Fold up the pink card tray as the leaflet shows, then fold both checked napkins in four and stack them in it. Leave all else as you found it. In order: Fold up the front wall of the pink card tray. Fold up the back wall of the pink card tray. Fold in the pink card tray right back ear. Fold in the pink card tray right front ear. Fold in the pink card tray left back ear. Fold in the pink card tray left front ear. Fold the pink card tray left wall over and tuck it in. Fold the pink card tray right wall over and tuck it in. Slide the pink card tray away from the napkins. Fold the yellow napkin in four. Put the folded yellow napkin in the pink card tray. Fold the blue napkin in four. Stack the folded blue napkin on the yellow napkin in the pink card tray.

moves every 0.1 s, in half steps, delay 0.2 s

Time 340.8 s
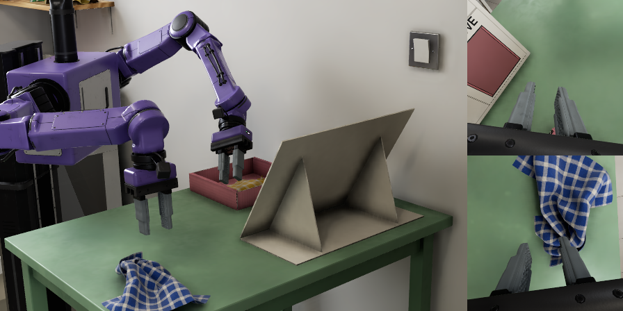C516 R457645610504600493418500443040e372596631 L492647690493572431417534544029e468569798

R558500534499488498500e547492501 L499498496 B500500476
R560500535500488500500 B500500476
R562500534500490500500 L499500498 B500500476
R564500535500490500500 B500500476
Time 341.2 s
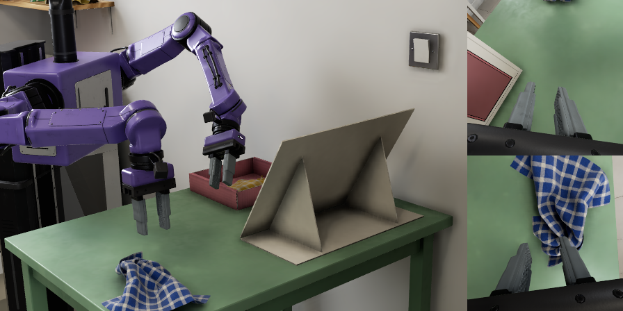C516 R456645610504600493418500443040e371594631 L487647682488572432420534550029e470569791

R564498535500488500500 L497500499e503506503 B500500475
R564498535499488498500 B500500475
R564498535499488498500 L497498499500502500500 B500500475
R565500537499488498500 B500500475
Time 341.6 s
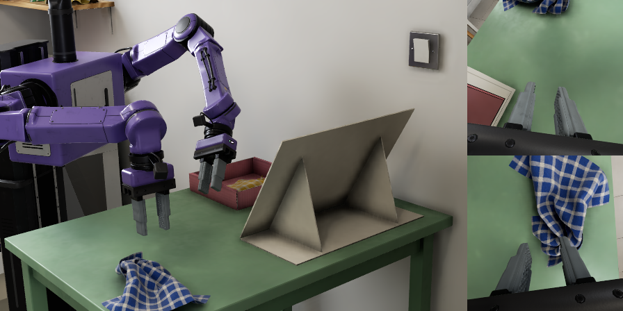C516 R456645609504600493417499444040e371592632 L480647674483572433424534555029e472569784

R565500537500488500500 B500500475
R565500537500488500500 L501500502 B500500475
R567500537500488500500 B500500476
R567500537499488498500 B500500476
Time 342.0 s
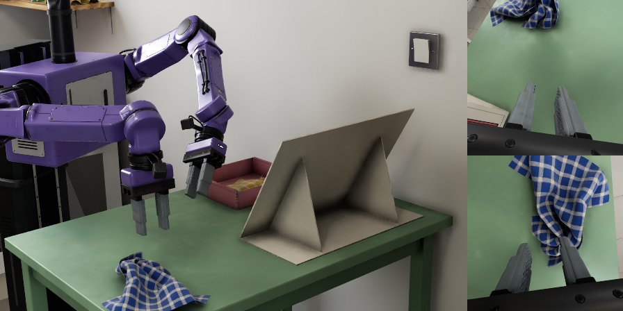C516 R455645610504600493417500444040e372590634 L472647666478572434429534562029e473570776

R565498537499488498500 L503500501 B500500477
R563498536499488498500 B500500477
R562500534500488500500 L503500503500498500500 B500500478
R561500532500488500500 B500500478
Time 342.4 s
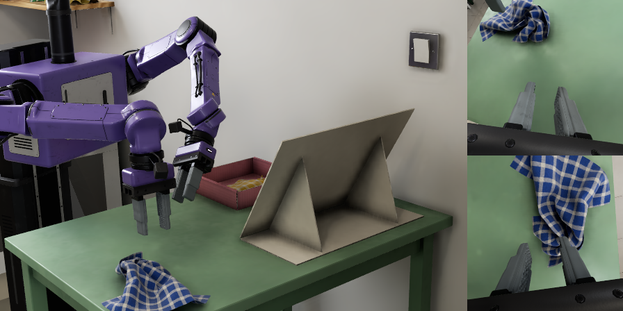C516 R456645610505600493417500444040e373589636 L465647659473572436433534566029e474570769

R559500533500488500500e554506516 L503500503 B500500479
R558498534499488498500 L503500503 B500500480
R555500532499490498500 L503500503 B500500481
R554500530499490498500 L503500503 B500500482
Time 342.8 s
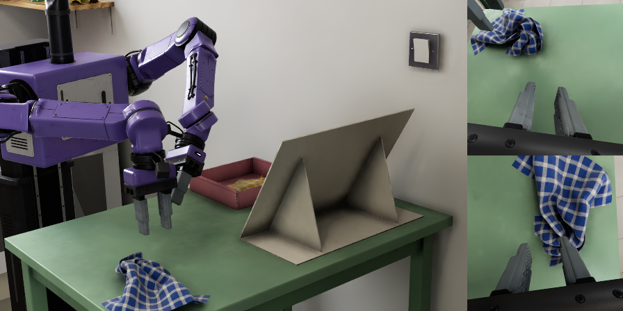C516 R457645610504600493418500443040e374589639 L459647654470572438437534570029e474569763

R552500529500490500500 L503500503500498500500 B500500483
R549500528500492500500 L506500504 B500500484
R547500527500492500500 B500500485
R544500525500492500500 L506498504 B500500486
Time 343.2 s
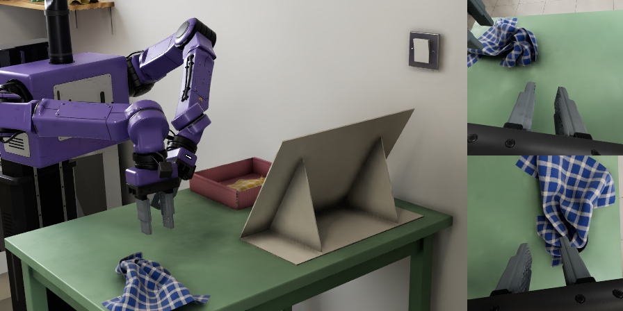C516 R458645611505600493418500442040e376589642 L454647650467572439440534573029e474569759

R542498524500492500500 B500500488
R539498521500494500500 L506500504500498500500 B500500489
R534498520499494498500 L506500504 B500500490
R531500517499494498500 L506500504 B500500491
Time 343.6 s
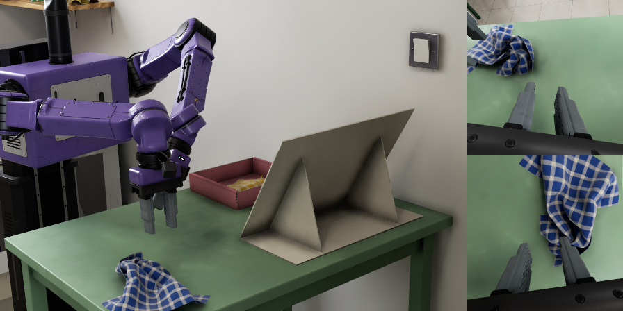C516 R460645612504600494419500442040e379589645 L450647648465572440443534575029e474569755

R527500516499494498500 L506500504 B500500493
R523500513 L508500504500498500500 B500500495
R521500512498496501500 L508500504 B500500496
R518500509 L508498504 B500500497
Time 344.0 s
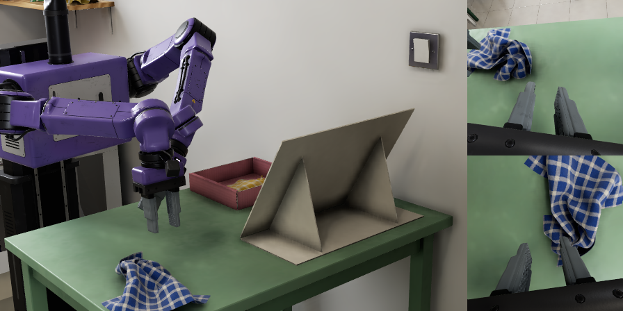C516 R461645613505600494419500441040e380590647 L448647647464572441444534575029e474569754

R513500508 L506500504500498500500
R508500506500498500500 L506500504
R508500506e505510503 L504500505
R506500504 L503500503
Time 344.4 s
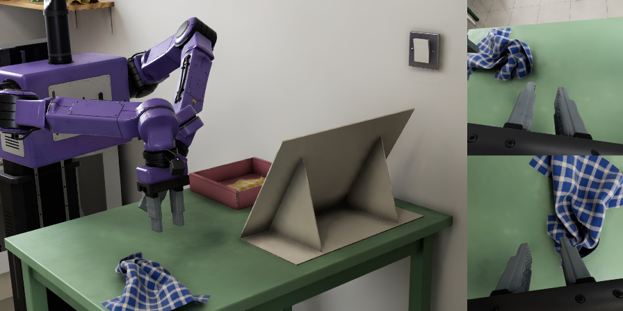C516 R463645614505600493420500440040e382590649 L449647647464572440443534575029e474568754

hold
hold
hold
R500502500 L501502496
R499504498 L501506489500500500497
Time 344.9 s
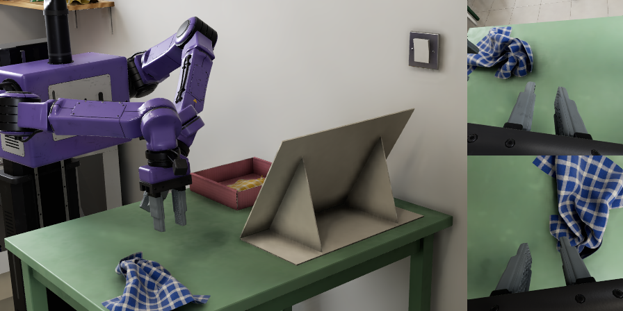C516 R464645614505600493420500440040e383591649 L449647648464572440443534575029e475568754

R500510494503500501500 L501516472
R501516489503500501497 L503524457500500500496
R501522485503500503500 L503530446
R501526483503500503500 L502534442
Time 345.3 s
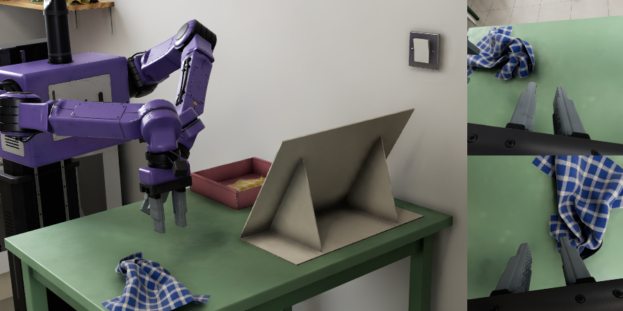C516 R464646614504600494420500440037e384592649 L450649644464572441443534575022e473572751

R501526485 L498534450
R501526489 L492534458497500499497
R503524491 L487530468
R503522491 L487528475
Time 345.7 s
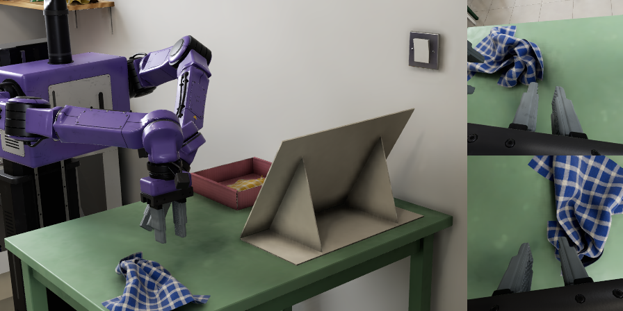C516 R464651611503600496420500440037e388595652 L450656634464572441444534575019e470581744

R502518493 L490520482
R501512496 L494514489
hold
hold
